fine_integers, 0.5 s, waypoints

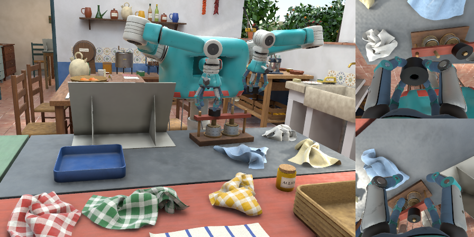R 454 -159 197, -1 0 -100, -98 -19 1, 66, tips 0 -40 123, 39 0 123, 0 40 123, -40 0 123. L 337 107 243, -17 -1 -98, 64 -76 -11, 47, tips 0 29 123, 30 0 123, 0 -31 122, -31 0 123. Base. Camera 1489 -644 452, -91 32 -26, 32 95 4
45428,-15899,19704,24128,-20003,-84,6582,0,-3968,12275,3944,0,12282,0,3953,12315,-3951,0,12331,33688,10748,24303,-28872,-10628,2577,4656,0,2863,12265,2978,0,12254,0,-3133,12246,-3055,0,12285,0,0,0

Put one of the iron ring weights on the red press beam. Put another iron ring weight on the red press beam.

46765,-24406,17485,21168,-23064,-51,6651,0,-3990,12278,3947,0,12288,0,4006,12318,-3986,0,12335,31647,2853,24258,-28893,-10643,2587,3201,0,356,11062,-621,-400,10156,0,663,10051,646,-400,10285,28,0,0
